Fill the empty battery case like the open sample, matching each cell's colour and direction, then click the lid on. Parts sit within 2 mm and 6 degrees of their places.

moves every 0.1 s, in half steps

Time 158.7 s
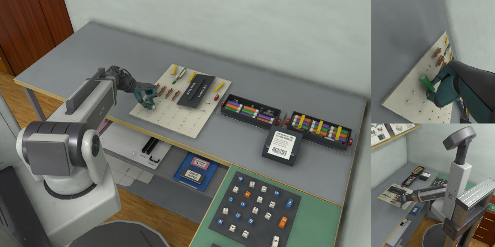C547 R456751513539587469550509586000t515535622i516563622m506534581r492530574l483531565e424695479

R503496500m501499496r500499496l501499496
R503490500m501499496r500499496l500499496
R504478501t502514495m500499496r500499496
R507464501i502486497m500499496r500499496l500500498
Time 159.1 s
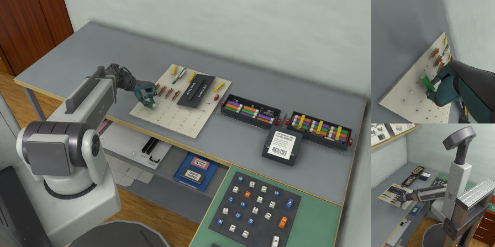C547 R456747513539587469550509586000t515536622i516564623m507532576r492528569l483530559e425693479

R526450507t501513495m500499496r500499496l500501498
R549442515497500500500
R578446525496500502500m500500497r500500497
R600458529494500500500
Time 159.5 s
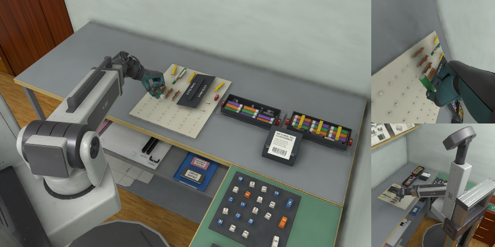C547 R468736516538586467550511586000t515536622i516563622m507532572r492528566l483531557e432684483

R616476527494500500500
R621492521496500499500
R627498515496500499500m500501499r500501498
R626500510496500499500
